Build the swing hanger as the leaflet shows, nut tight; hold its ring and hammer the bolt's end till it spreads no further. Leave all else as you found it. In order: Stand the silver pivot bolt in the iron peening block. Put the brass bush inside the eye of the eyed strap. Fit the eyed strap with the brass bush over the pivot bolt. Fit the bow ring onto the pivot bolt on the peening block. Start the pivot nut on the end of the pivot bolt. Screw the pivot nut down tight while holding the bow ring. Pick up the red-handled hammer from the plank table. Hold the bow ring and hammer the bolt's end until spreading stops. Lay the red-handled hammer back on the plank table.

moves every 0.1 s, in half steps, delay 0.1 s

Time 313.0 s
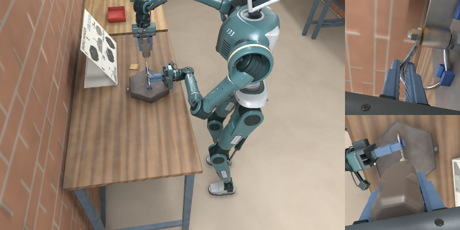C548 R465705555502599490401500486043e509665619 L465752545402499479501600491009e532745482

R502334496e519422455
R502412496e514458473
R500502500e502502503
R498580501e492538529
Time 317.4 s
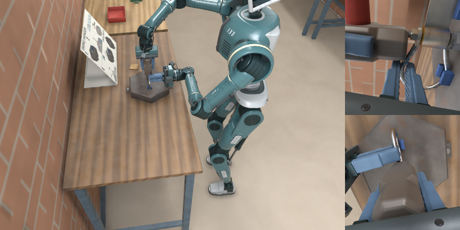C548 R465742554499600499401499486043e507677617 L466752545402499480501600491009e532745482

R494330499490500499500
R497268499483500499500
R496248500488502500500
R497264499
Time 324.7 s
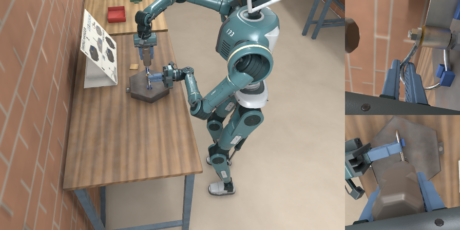C548 R465718554501600493401500486043e508670619 L465752545402499479501600492009e532745482

R498264501
R502334496
R502408496
R500500500e504500507
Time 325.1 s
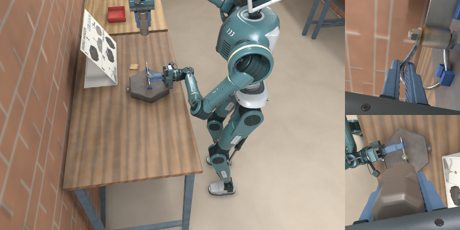C548 R466677554502599488401501485043e512651613 L466752545402499480501600492009e532745482

R499582503e493534535
R499696503500500500500e484584554
R502782499503500501510e479624546
R507768500512500500503e479614511
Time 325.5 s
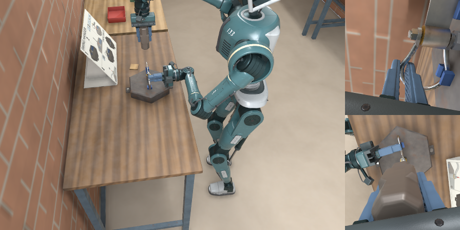C548 R465707555502599488401500486043e511659618 L466752545402499480501600492009e532744482

R509698499522500501493
R506610499517498501500
R506544501507498500460
R503516505502500499460
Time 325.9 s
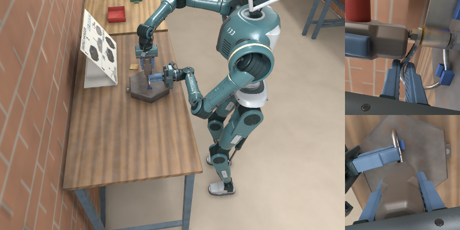C548 R465741554499600498401499485043e507676617 L466752545402499480501600492009e532744483

R501516506502500496490
R500516504502500496490
R502516503501500497490
hold
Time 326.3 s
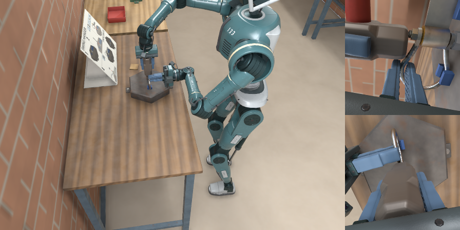C548 R465741554499600499401499485043e507677617 L466752545402499480501600492009e532744483

hold
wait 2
R500472504
R500420504
R493332497496502500500
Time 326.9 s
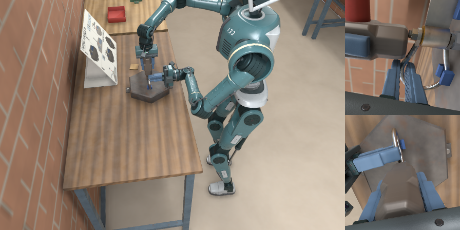C548 R466740554501600499401501485043e507676617 L466752545402499479501600492009e532744483

R497260492490502499500
R498244497491500501500
R499266498
R502334499
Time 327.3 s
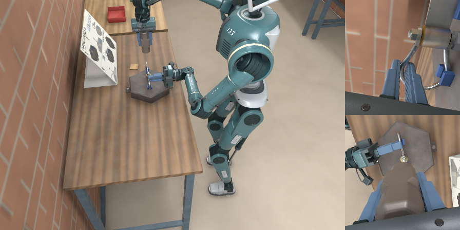C548 R465697554502600493401501486043e510658616 L465752545402499479501600491009e532744482

R503412498
R500500500e504498500
R500580500e493536526
R501688502e481584549
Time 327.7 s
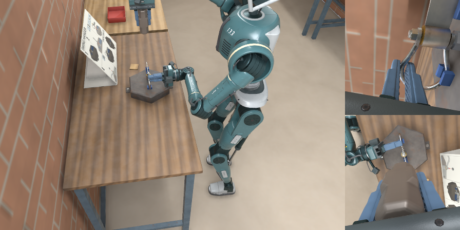C548 R466678554501600493401500485043e512649610 L466752545402499479501600492009e532744482

R501774502502500499510e477618547
R505764504506500499503
R508688505513500502497
R507616503512500500495
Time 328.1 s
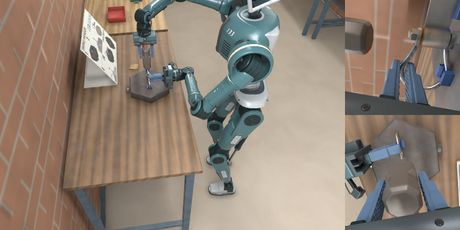C548 R465728554501600494401500486046e508671619 L465752545402499479501600491009e532745482

R505560504506498499460
R502516503502500499490
R502504503502500499490
R502506503501500497490
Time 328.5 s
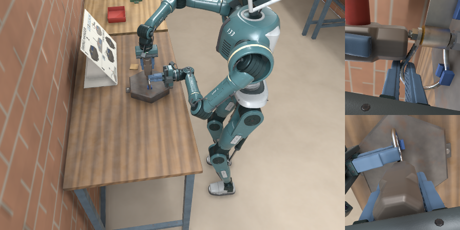C548 R465741554499600499401499486043e507677617 L466752545402499480501600492009e532745482

hold
hold
R500464504
R499410503
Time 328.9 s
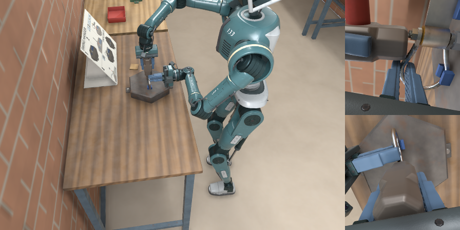C548 R465741554500600498401499486043e507677617 L466752545402499480501600491009e532745482

R494326499490502499500
R498270497483502499500
R496250500487500501500
R499270498e523398457
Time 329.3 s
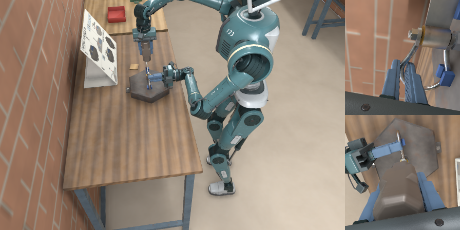C548 R465710555502600492401501487043e509664619 L465752545402499479501600492009e532745482

R501334497e519424455
R503412498500500500500e514458473
R501502502e502500503
R498580501e492536529
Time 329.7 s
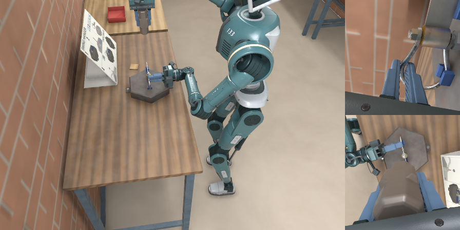C548 R466676554502599490401500486043e513649611 L466752545402499480501600492009e532745482

R498688501e481586549
R502774499502500499510e476622545
R507766500510500501503e480610513
R508698502518498503496
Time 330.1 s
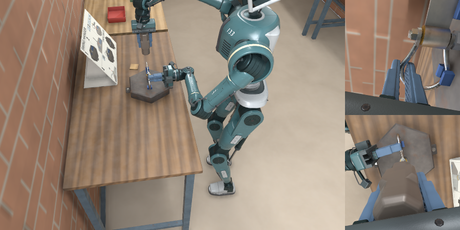C548 R465715554502599490401500486045e509666620 L466752545402499479501600492009e532744482

R507618500514498500500
R504546500
hold
R504510502502500496460
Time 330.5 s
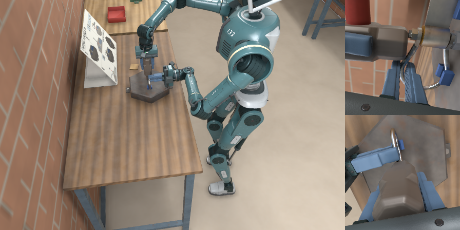C548 R465741554499600498401499486043e507677617 L466752545402499480501600492009e532745482

R504506502502500496490
R504506502501500497490
R504506502501500497490
hold
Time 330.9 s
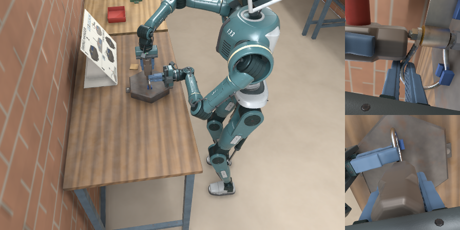C548 R465742554499600499401499486043e507677617 L466752545402499480501600492009e532745482

hold
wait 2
R502464503
R502412503
R494330499491502501500
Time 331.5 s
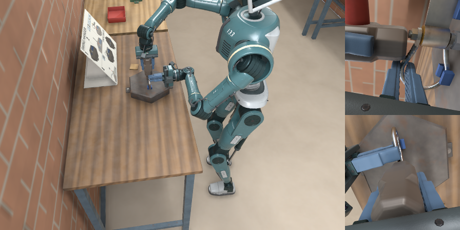C548 R466741555501600499401501486043e507676617 L466752545402499480501600492009e532745482

R496268498483502499500
R496248500
R498268501496500500500
R501334497
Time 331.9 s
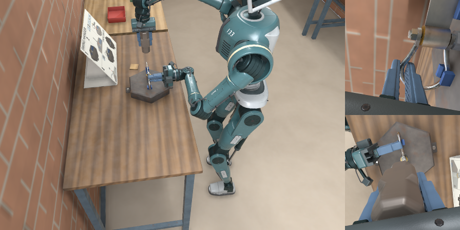C548 R465698555502600491401501486043e510659617 L465752545402499479501600491009e532745482

R502408499
R503500501e501498506
R501580502e492534533
R498696501e482584551
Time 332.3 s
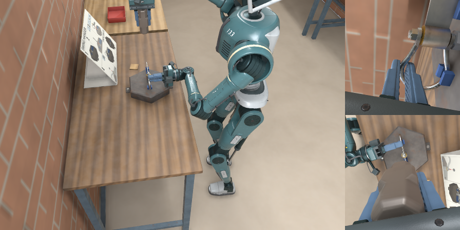C548 R465679554501600491401500486043e512650612 L466752545402499480501600492009e532745482

R502782499502498499510e478622544
R507762500510498501503
R509680499517500501492
R508606497513500499488
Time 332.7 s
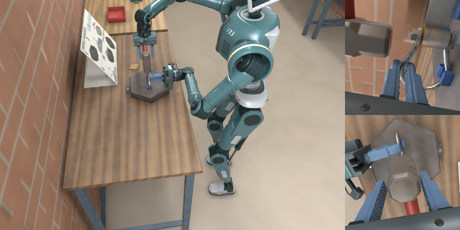C548 R465729555500600493401499486053e508672620 L465752545402499479501600491009e532745482

R503544501
hold
R502512503502500499460
R504508502502500499460
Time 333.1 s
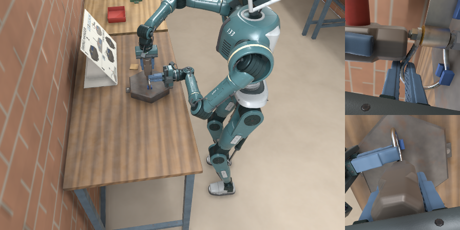C548 R465742554500600498401499486043e507677617 L466752545402499480501600492009e532745482

R504506502501500497490
R503506501501500497490
R503506501502500496490
hold
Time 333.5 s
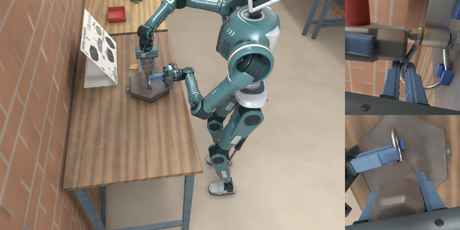C548 R465742554499600498401499486043e507677617 L466752545402499480501600492009e532745482

hold
hold
hold
R501464502
R501412502499500498500
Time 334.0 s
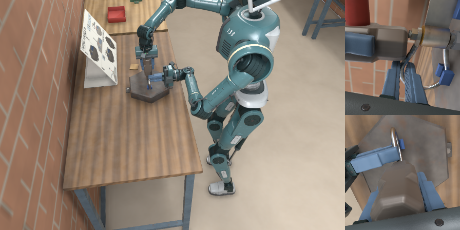C548 R465742554500600499401500486043e507677617 L466752545402499480501600492009e532745482

R494330501488500500500
R497268502483500499500
R497248502487502498500
R499266498496500500500
